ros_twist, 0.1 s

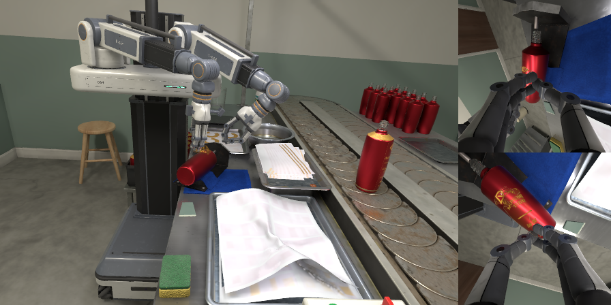R 395 223 166, -4 -10 -99, 92 39 -8, 0, tips 0 -3 146, 12 5 149, -12 3 146. L 316 331 158, -9 -64 -76, 30 71 -64, 0, tips 0 4 145, 12 -4 146, -12 -5 146. Camera 1325 284 529, -92 5 -38, 3 100 7

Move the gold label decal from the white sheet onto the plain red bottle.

right_twist: {linear: {x: 0.010, y: -0.001, z: 0.010}, angular: {x: -0.37, y: 0.09, z: -0.24}}
right_gripper: {position: 0.000}
right_thumb: {thumb_x: 0.000, thumb_y: 0.000, thumb_z: 0.000}
right_index: {index_x: 0.000, index_y: 0.000, index_z: 0.000}
right_middle: {middle_x: 0.000, middle_y: 0.000, middle_z: 0.000}
left_twist: {linear: {x: 0.000, y: 0.000, z: 0.000}, angular: {x: 0.00, y: 0.00, z: 0.00}}
left_gripper: {position: 0.000}
left_thumb: {thumb_x: 0.000, thumb_y: 0.000, thumb_z: 0.000}
left_index: {index_x: 0.000, index_y: 0.000, index_z: 0.000}
left_middle: {middle_x: 0.000, middle_y: 0.000, middle_z: 0.000}
